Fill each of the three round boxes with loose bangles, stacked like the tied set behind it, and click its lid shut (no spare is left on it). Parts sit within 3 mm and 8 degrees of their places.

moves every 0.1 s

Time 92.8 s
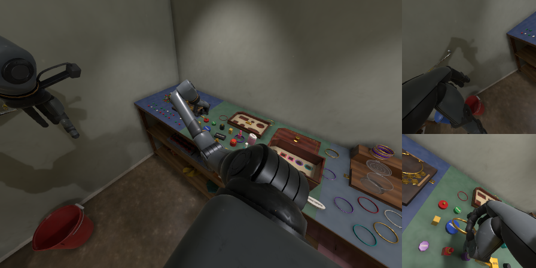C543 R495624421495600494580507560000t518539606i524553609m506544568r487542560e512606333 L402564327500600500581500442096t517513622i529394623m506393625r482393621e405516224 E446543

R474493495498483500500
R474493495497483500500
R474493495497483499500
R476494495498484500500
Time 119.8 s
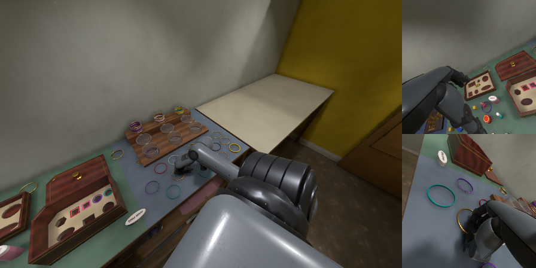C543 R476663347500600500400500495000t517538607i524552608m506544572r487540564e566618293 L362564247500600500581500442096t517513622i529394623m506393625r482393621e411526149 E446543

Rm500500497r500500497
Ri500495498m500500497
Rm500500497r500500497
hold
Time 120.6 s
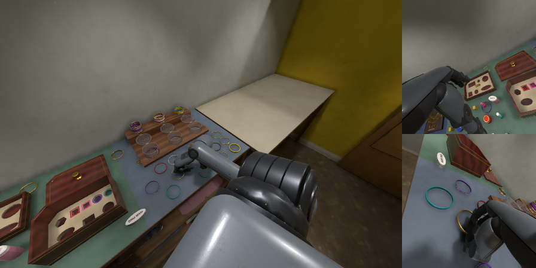C543 R476659348500600500400500495000t517538607i524552609m506544565r487541558e566618294 L362564247500600500581500442096t517513622i529394623m506393625r482393621e411526148 E446543

R486468508503503494500t501505498i500495497m500501498r500501499
R478467514503503492500
R471468519504504490500
R467472523504505490500e460499543
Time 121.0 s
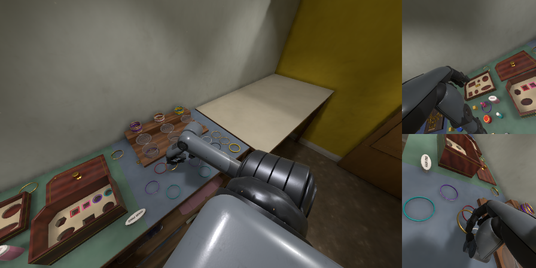C543 R467645354512599505401512500000t517538607i524552609m506545563r487542557e557618308 L362564247500600500581500442096t517513622i529394623m506393625r482393621e411526149 E446543

R465476525505505490500e456496541
R464480525505504490500
R463482526505504491500
R462486527504505491500 L500500500
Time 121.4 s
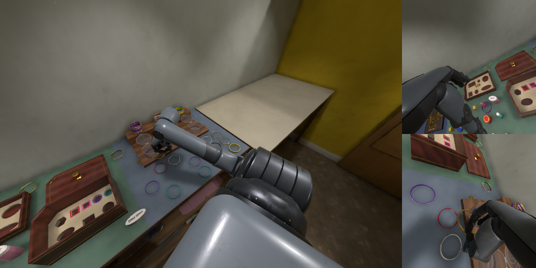C543 R452636365527596511404527508000t517538607i524552609m506545563r486542557e537614325 L362564247500600500581500442096t517513622i529394623m506393625r482393621e411526149 E446543

R461489527504505491500
R463494525505504492500
R468499522504503493500
R477506515503503494500
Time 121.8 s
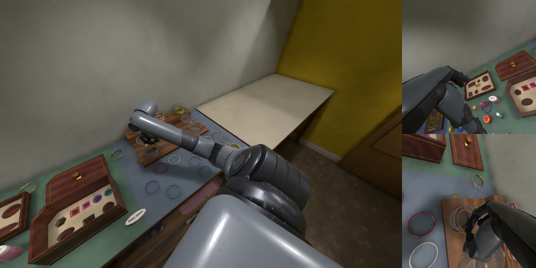C543 R437633376541590514409539516000t517538607i524552609m506545563r486542557e517605335 L362564247500600500581500442096t517513622i529394623m506393625r482393621e411526148 E446543

R485511509503502496500
R493509504
hold
R501501499
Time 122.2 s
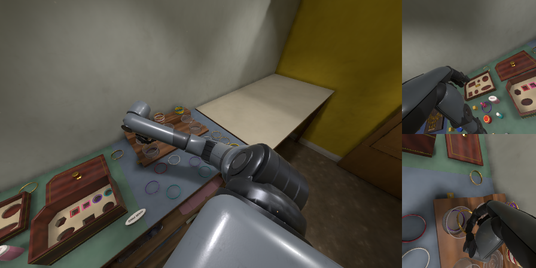C543 R433636378545588515411542519000t517538607i524552609m506545563r486542557e512604335 L362564247500600500581500442096t517513622i529394623m506393625r482393621e411526148 E446543

hold
hold
hold
R499508499501499501500
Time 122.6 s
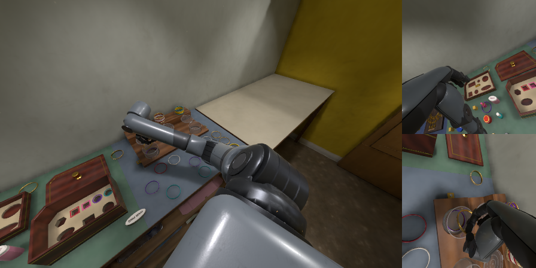C543 R433636378544588516411541519000t517538607i524552609m506545563r486542557e512604335 L362564247500600500581500442096t517513622i529394623m506393625r482393621e411526149 E446543

R499516497502499501500
R500519497502499501500
R500519499
R500517500501500501500
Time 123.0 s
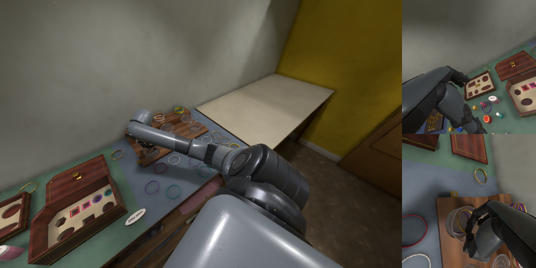C543 R433645377543588518410540519000t517538607i524552609m506545563r486542557e514606333 L362564247500600500581500442096t517513622i529394623m506393625r482393621e411526149 E446543

R500514499
R500511499
R500508500
hold
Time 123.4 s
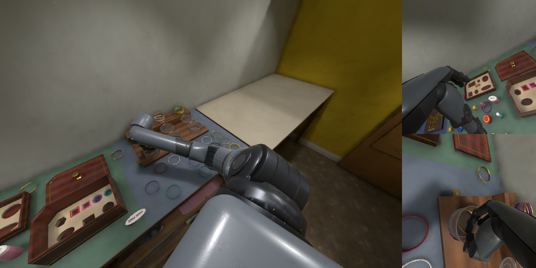C543 R432649377542589519410539519000t517538607i524552609m506545563r486542557e515608332 L362564247500600500581500442096t517513622i529394623m506393625r482393621e411526149 E446543

R500501500t501504499i500496498
Rt500501499i500499499
Rt500499500i500501500
Rt500498500
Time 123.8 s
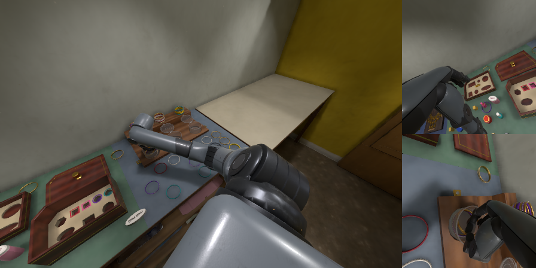C543 R432649377542589519410539519000t517538607i524552609m506545563r486542557e515608332 L362564247500600500581500442096t517513622i529394623m506393625r482393621e411526149 E446543

Rt500497500i500503500
Rt500493500i501509500m500499505r500499504
Rt500495500i501508500m500498507r500498506
Rt500497500m500498507r500498507
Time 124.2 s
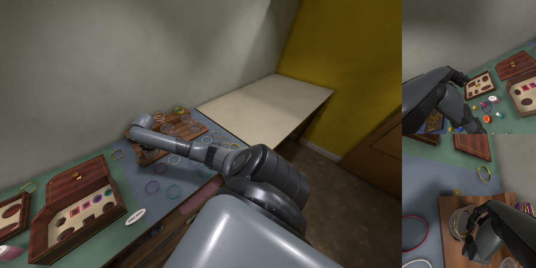C543 R432649377543589519410539519002t517533607i525559609m506543569r487541561e515608332 L362564247500600500581500442096t517513622i529394623m506393625r482393621e411526149 E446543

R500499500i500503500m500500506r500499505
Rt500499501m500501504r500500504
Ri500503500m500501503
R500498500i500503501
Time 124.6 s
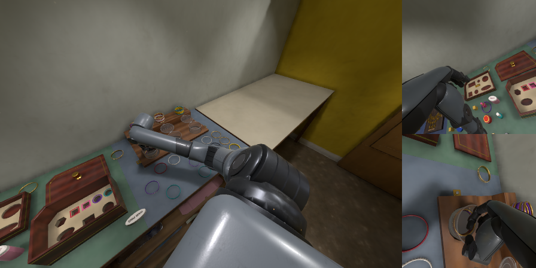C543 R432649377542589519410539519003t517533607i525560608m506544574r487540566e515608332 L362564247500600500581500442096t517513622i529394623m506393625r482393621e411526149 E446543

R500497500t500498501
R500496500
R500496500
R500497500
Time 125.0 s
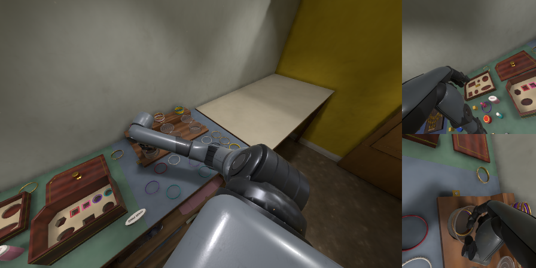C543 R432647377542589519410539519006t517531608i525563609m506544574r487540566e515607333 L362564247500600500581500442096t517513622i529394623m506393625r482393621e411526149 E446543

Rt500501500i500499500
hold
Ri500498500
hold
R500496500
R501492499
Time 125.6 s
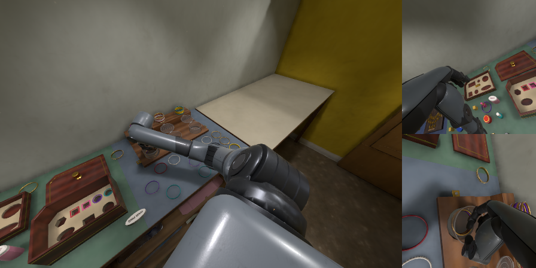C543 R432646377542589519410539519004t517532608i525561609m506544574r487540566e515607333 L362564247500600500581500442096t517513622i529394623m506393625r482393621e411526149 E446543

R506487493499499500500
R512485485498497501500
R519490476497493504500
R525497469495488506500
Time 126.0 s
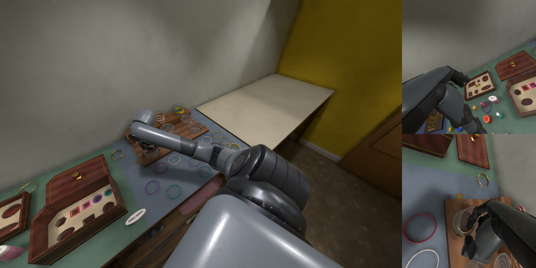C543 R437641371539590519408537513004t517532608i525561609m506544574r487540566e522609332 L362564247500600500581500442096t517513622i529394623m506393625r482393621e411526149 E446543

R528504466493486506500
R528507466492485507500
R528509467492485507500
R527510467493485507500
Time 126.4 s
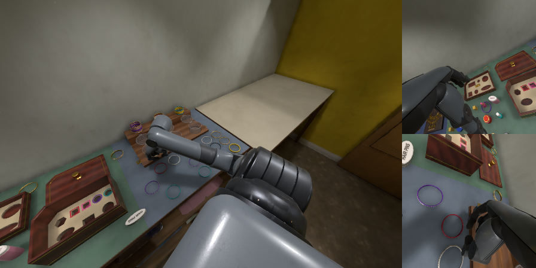C543 R449644357525595516404527489004t517532608i525561609m506544574r487540566e540614325 L362564247500600500581500442096t517513622i529394623m506393625r482393621e411526149 E446543

R527511467493485507500
R527512467492486507500e534504474
R527513467492486507500e532503473
R527513468493486507500e531499475
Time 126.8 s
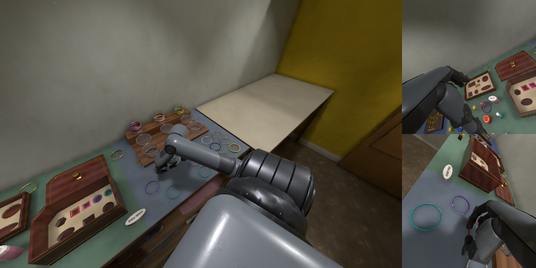C543 R460649342511599510407514466004t517532608i525561609m506544574r487540566e555616314 L362564247500600500581500442096t517513622i529394623m506393625r482393621e411526149 E446543

R525512470493486506500e529497477
R522511473494487505500
R518509479495490505500
R513507485496493503500
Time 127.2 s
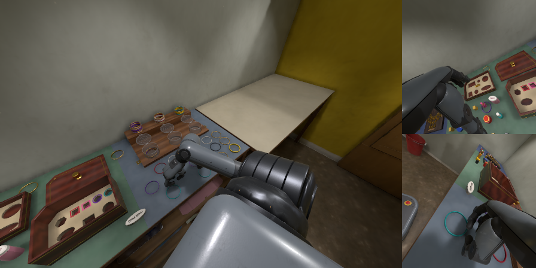C543 R470654330501600502414502448004t517532608i525561609m506544574r487540566e567614305 L362564247500600500581500442096t517513622i529394623m506393625r482393621e411526149 E446543

R507503492
R502501497499499500500
hold
hold
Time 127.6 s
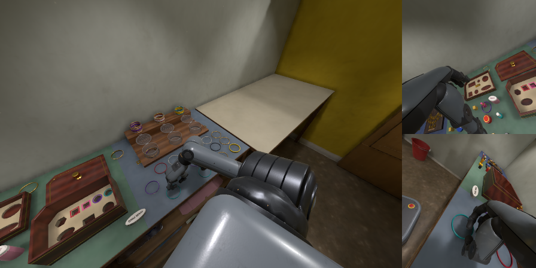C543 R472655328500600500416500446004t517532608i525561609m506544574r487540566e568613304 L362564247500600500581500442096t517513622i529394623m506393625r482393621e411526149 E446543

R500501501
R500509501
R500517502
R501518502
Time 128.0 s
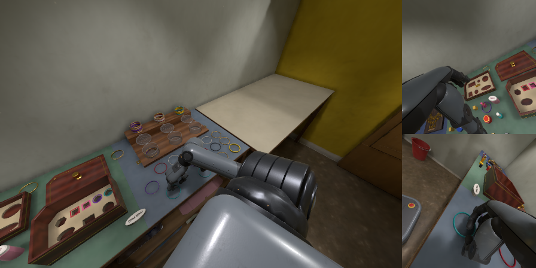C543 R472658329500600500416500446004t517532608i525561609m506544574r487540566e568614303 L362564247500600500581500442096t517513622i529394623m506393625r482393621e411526149 E446543

R500515501
R500511500
R500506500t500502500i500497500
Rt500503500i500495500
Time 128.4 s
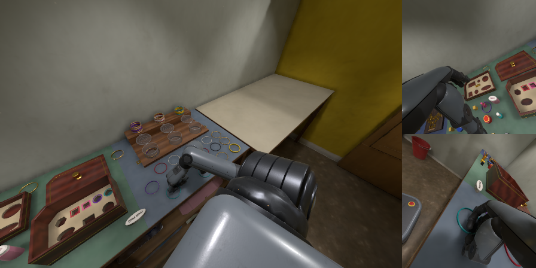C543 R472663329500600500416500446003t517532607i525560609m506544574r487540566e568614303 L362564247500600500581500442096t517513622i529394623m506393625r482393621e411526149 E446543

R501502500500500500500
Rt500503500i500495500
R501501501t500503500i500495500
hold
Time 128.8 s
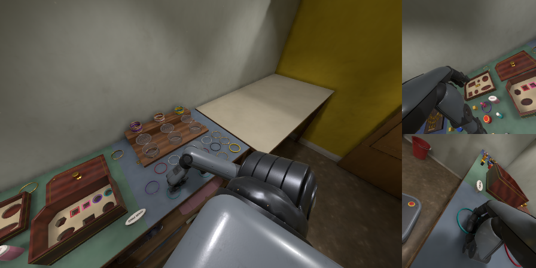C543 R472663329500600500416500445000t517536607i525553608m506544574r487540566e568614303 L362564247500600500581500442096t517513622i529394623m506393625r482393621e411526149 E446543

Rt500503500i500497500
Rt500499500i500499500
Rt501502499i500498498m500500499r500500499
Rt501504498i500496497m500500497r500500497
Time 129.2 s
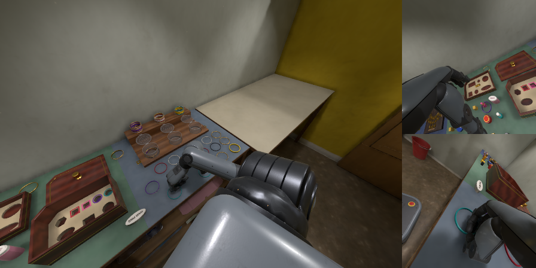C543 R472663329500600500416500445000t517537607i524552608m506544574r487540566e568614303 L362564247500600500581500442096t517513622i529394623m506393625r482393621e411526149 E446543

hold
R500501500m500500497r500500497
Rm500500497r500500497
Rm500500497
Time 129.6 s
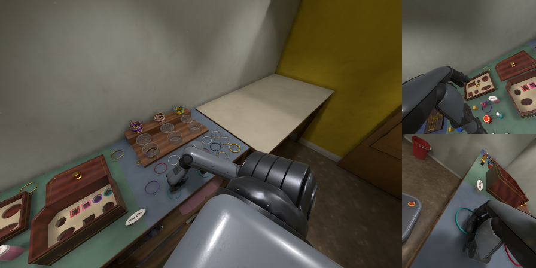C543 R472663329500600500416500446000t517537607i524552608m506544570r487540562e568614303 L362564247500600500581500442096t517513622i529394623m506393625r482393621e411526149 E446543

Rm500500497r500500497
hold
Rm500500497r500501497
R500499500
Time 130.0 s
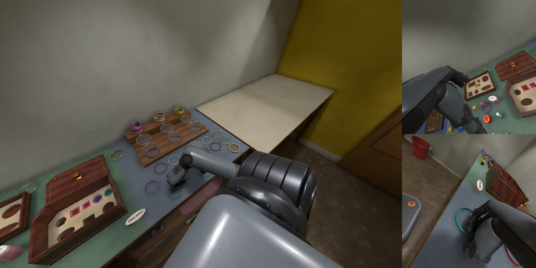C543 R472663329500600500416500446000t517537606i524552608m506544567r487541559e568614303 L362564247500600500581500442096t517513622i529394623m506393625r482393621e411526149 E446543

R500491501m500500497r500501498
R501480503
R502470509502502499500
R503464516504504498500i500496498m500501499r500501499
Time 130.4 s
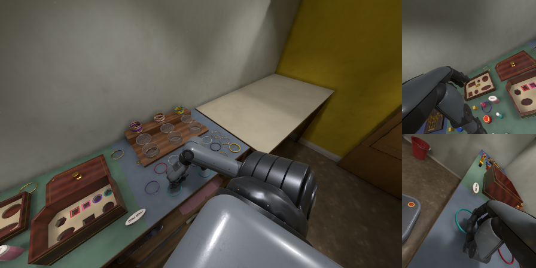C543 R472655331501600501415501447000t517537607i524552608m506544564r487542557e569613305 L362564247500600500581500442096t517513622i529394623m506393625r482393621e411526149 E446543

R505463525506505497500
R507466534506506497500
R509472541506506497500e495494518
R509478544506505497500
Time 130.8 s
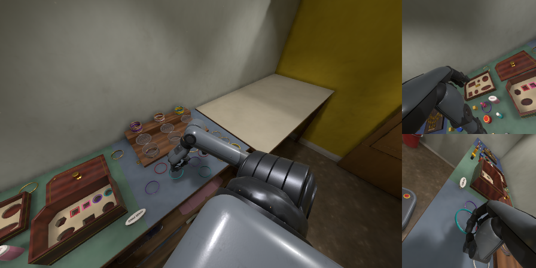C543 R475640345505599510411509455000t517537607i524551608m506545564r486543556e568610312 L362564247500600500581500442096t517513622i529394623m506393625r482393621e411526149 E446543

R509482546506505497500
R510485548506506497500
R510488549507506497500
R510490549507506497500
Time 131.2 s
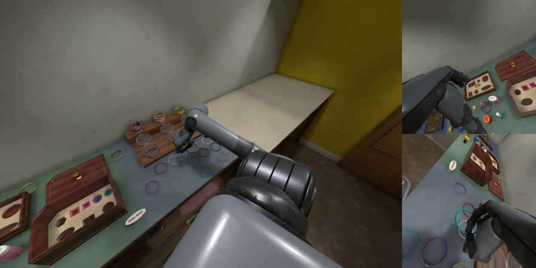C543 R479634366511598518409517463000t517537607i524551608m506545564r486543556e565606321 L362564247500600500581500442096t517513622i529394623m506393625r482393621e411526149 E446543

R510492550507506497500
R510494550507506497500
R510496549507506497500
R510497549507505497500
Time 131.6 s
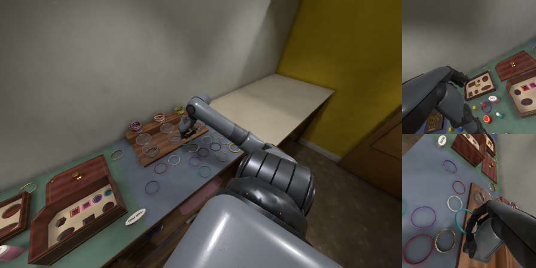C543 R484631389517595526407524474000t517537607i524551608m506545564r486543556e561601329 L362564247500600500581500442096t517513622i529394623m506393625r482393621e411526148 E446543

R510498549507505498500
R510499550507506498500
R510501551507506497500
R509503549507506497500
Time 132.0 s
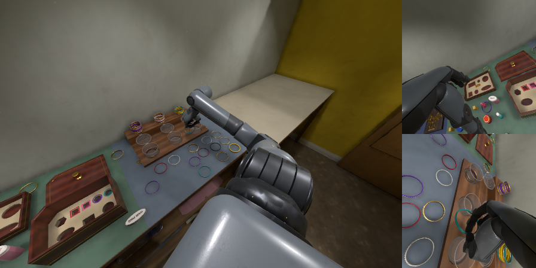C543 R488630411523591533406530484000t517537607i524551608m506545564r486543556e555596336 L362564247500600500581500442096t517513622i529394623m506393625r482393621e411526149 E446543

R509506546506505497500
R508509541506505498500
R506511531505504498500
R503513519504502498500
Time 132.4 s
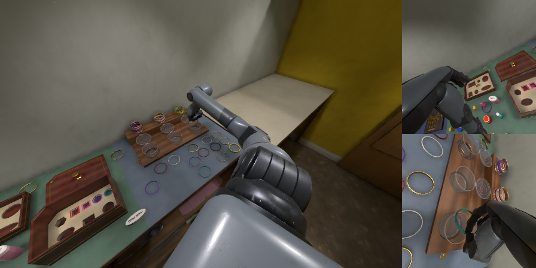C543 R492634429529588538406534493000t517537607i524551608m506545564r486543556e547592342 L362564247500600500581500442096t517513622i529394623m506393625r482393621e411526148 E446543

R501509508503501499500
hold
hold
R500500500
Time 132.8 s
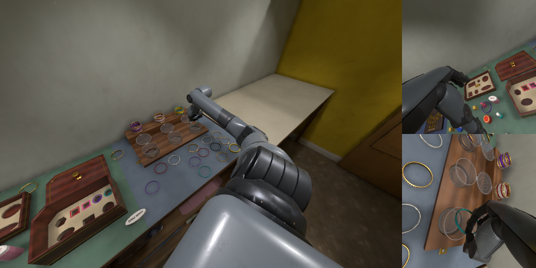C543 R492636431531586540407535495000t517537607i524551608m506545564r486543556e546592342 L362564247500600500581500442096t517513622i529394623m506393625r482393621e411526149 E446543

hold
R500502500
R501508500500500501500
R502516501
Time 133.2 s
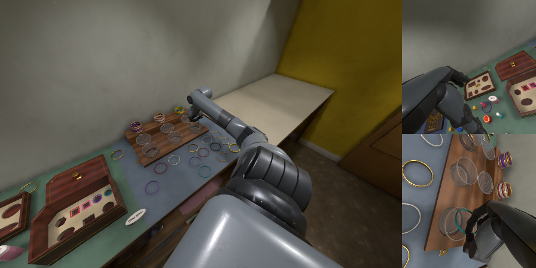C543 R493638431530587540406534495000t517537607i524551608m506545564r486543556e546593342 L362564247500600500581500442096t517513622i529394623m506393625r482393621e411526149 E446543

R502519501501500501500
R501520500
R500518500
R500514500
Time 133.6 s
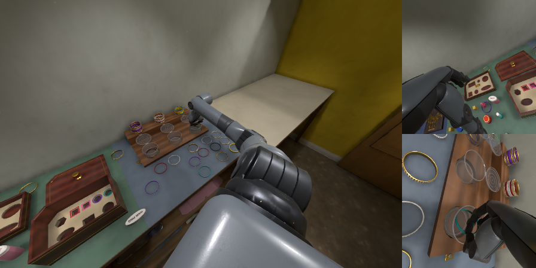C543 R493647431529587541406534495000t517537607i524551608m506545564r486543556e546595340 L362564247500600500581500442096t517513622i529394623m506393625r482393621e411526148 E446543

R500510500
R500508500
hold
hold
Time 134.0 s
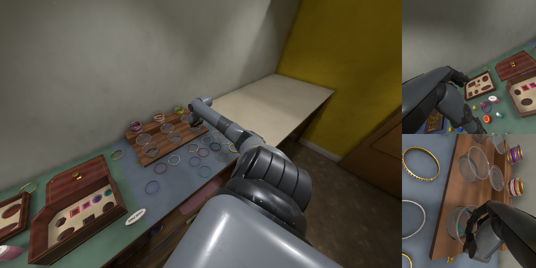C543 R493649431529586541406534495000t517537607i524551608m506545564r486543556e545596340 L362564247500600500581500442096t517513622i529394623m506393625r482393621e411526148 E446543

Rt500501500i500499500
Rt500499500i500501500
Rt500498500i500502500
Rt500498500i500502500
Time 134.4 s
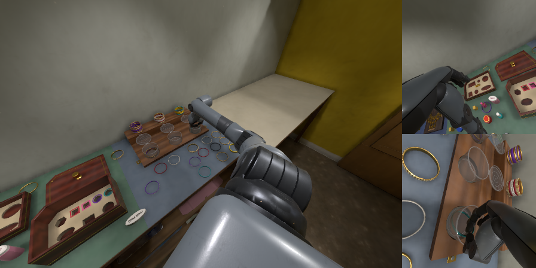C543 R493649431529586541406534495000t517536607i524553608m506545564r486543556e545596340 L362564247500600500581500442096t517513622i529394623m506393625r482393621e411526149 E446543

Rt500496500i500506500m500499502r500499502
Rt500496500i501507500m500500506r500499505
Rm500500506r500498506
Rt500499501i500503501m500500506r500498506
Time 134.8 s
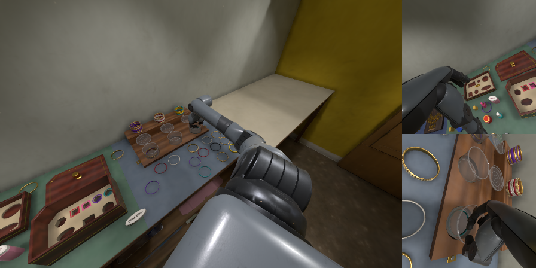C543 R493649431529586541406534495003t517532607i525559608m506545569r487541562e545596340 L362564247500600500581500442096t517513622i529394623m506393625r482393621e411526149 E446543

Ri500502501m500500505r500499505
Rt500499501i500502501m500499505r500500504
R499498499i500502500
R499497499i500502500
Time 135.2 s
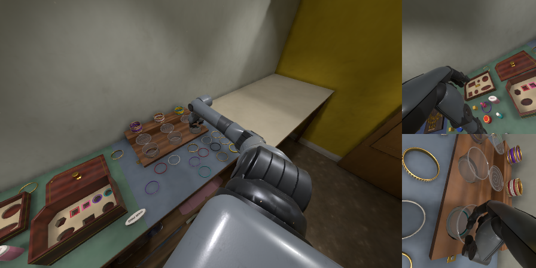C543 R493649431529586541406534495004t517532608i525561609m506544575r487540566e545596340 L362564247500600500581500442096t517513622i529394623m506393625r482393621e411526148 E446543

R500496500i500502500
R500496500
R500497500
Ri500499500
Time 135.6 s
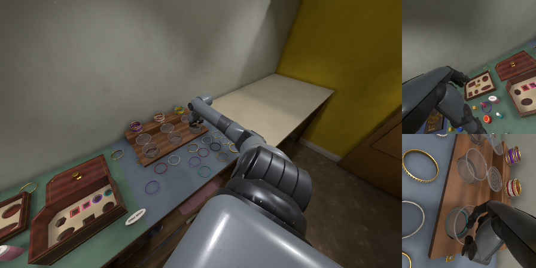C543 R493648431529586541406534495005t517531608i525562609m506543575r487540566e545596340 L362564247500600500581500442096t517513622i529394623m506393625r482393621e411526149 E446543

hold
hold
R500496500
R501491500
R508484498499500501500
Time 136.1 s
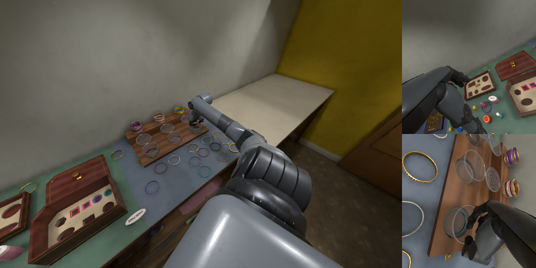C543 R493645431529587541406534495005t517531608i525561609m506543575r487540567e546595340 L362564247500600500581500442096t517513622i529394623m506393625r482393621e411526148 E446543

R517481496498501502500
R529487494495505506500
R538496493491508509500
R544503493489509511500e517504489
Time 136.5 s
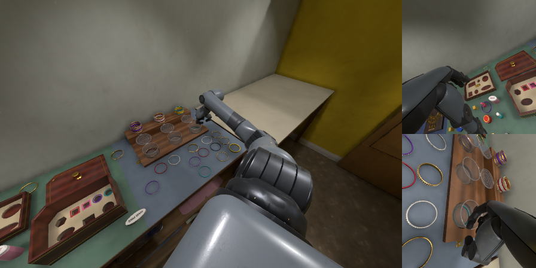C543 R507641429523593530403524501005t517531608i525561609m506543575r487540567e554594338 L362564247500600500581500442096t517513622i529394623m506393625r482393621e411526149 E446543

R544507493489509511500
R543512492488510511500
R540515492489510511500
R537518493490509510500
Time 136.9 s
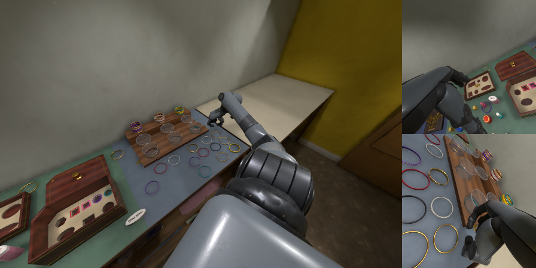C543 R525647424509599511401508512005t517531608i525561609m506543575r487540567e560596333 L362564247500600500581500442096t517513622i529394623m506393625r482393621e411526149 E446543

R532520495490508509500
R521520497492506508500
R511517499495505505500
R505510499497503502500
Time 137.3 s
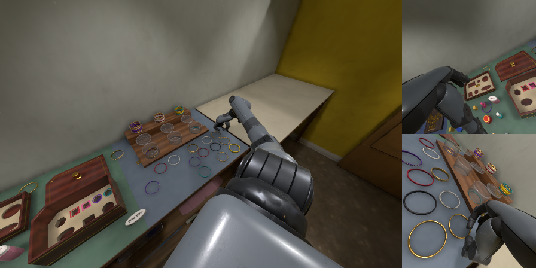C543 R532655423500600500402500521005t517531608i525561609m506543575r487540567e559596334 L362564247500600500581500442096t517513622i529394623m506393625r482393621e411526148 E446543

hold
R500500500
hold
R500500500
R500501500
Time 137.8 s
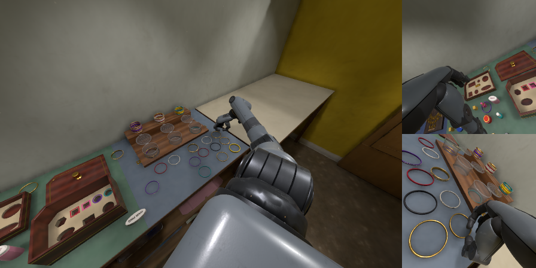C543 R532655423500600500402500521005t517531608i525561609m506543575r487540567e559596334 L362564247500600500581500442096t517513622i529394623m506393625r482393621e411526148 E446543

R501505498
R502510496
R502514497
R501516499
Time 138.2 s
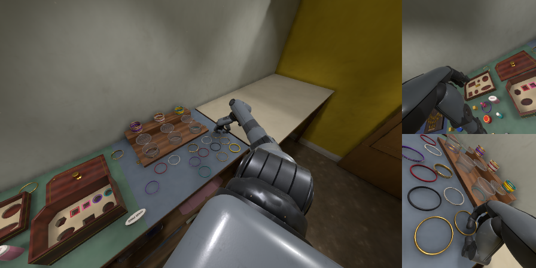C543 R533660422500600500402500521005t517531608i525561609m506543575r487540567e558597334 L362564247500600500581500442096t517513622i529394623m506393625r482393621e411526149 E446543

R500514500
R500511500
R499507500
R499505499t500503500i500497500
